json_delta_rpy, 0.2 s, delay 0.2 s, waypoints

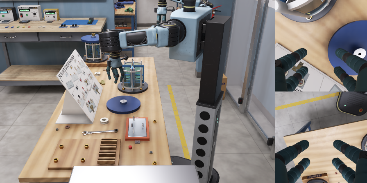R 365 -407 323, 2 1 -100, -26 96 1, 40, tips 19 -28 131, 19 28 131, -19 28 131, -19 -29 131. L 419 159 123, 3 -1 -100, -89 45 -3, 47, tips 19 32 131, 19 -32 131, -19 -32 131, -19 32 131. Base. Camera -361 1424 755, 40 -80 -44, -90 -44 -1

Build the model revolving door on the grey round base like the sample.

{"right": {"position": {"x": 1.6, "y": -2.3, "z": -0.5}, "rotation": {"roll": 0.1, "pitch": 0.1, "yaw": 0.0}, "thumb": {"thumb_x": 0.1, "thumb_y": -0.4, "thumb_z": 0.2}, "index": {"index_x": 0.0, "index_y": 0.8, "index_z": 0.1}, "middle": {"middle_x": 0.0, "middle_y": 0.5, "middle_z": 0.1}, "ring": {"ring_x": 0.0, "ring_y": -1.0, "ring_z": 0.1}}, "left": {"position": {"x": 0.9, "y": -1.8, "z": 0.0}, "rotation": {"roll": 0.1, "pitch": 0.1, "yaw": 0.0}, "grip": 0.43, "thumb": {"thumb_x": 0.0, "thumb_y": 0.9, "thumb_z": 0.0}, "index": {"index_x": 0.0, "index_y": -0.6, "index_z": 0.1}, "middle": {"middle_x": 0.0, "middle_y": -0.4, "middle_z": 0.0}, "ring": {"ring_x": 0.0, "ring_y": 0.9, "ring_z": 0.1}}, "base": {"forward": 16.4, "left": -59.7, "turn_left": 10.7}}
